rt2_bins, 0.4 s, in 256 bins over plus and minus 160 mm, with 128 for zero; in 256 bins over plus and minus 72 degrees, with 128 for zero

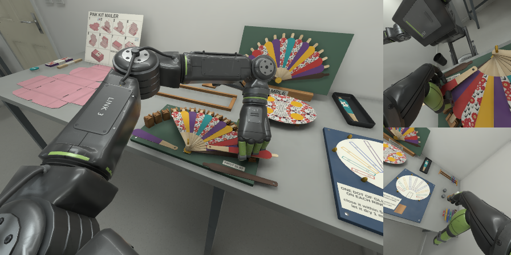R 441 -386 1162, 0 0 -100, 100 0 0, 96, tips 15 -12 123, 21 106 124, 4 106 125, -13 107 122, -28 104 102. L 433 124 891, -3 -2 -100, 91 42 -3, 10, tips 17 -28 106, 18 -63 107, 6 -43 69, -10 -41 62, -21 -40 56. Base. Head 35 40. Camera 92 48 1253, 63 45 -64, 58 -82 0

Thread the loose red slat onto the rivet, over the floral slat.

0 128 128 128 128 128 128 0 128 128 128 128 128 128 128 128 128 128 128 128 128 128 128 128 128 144 128 128 128 231 128 128 128 128 128 128 128 128 128 128 128 128 128 128 128 128 128 128 128 128
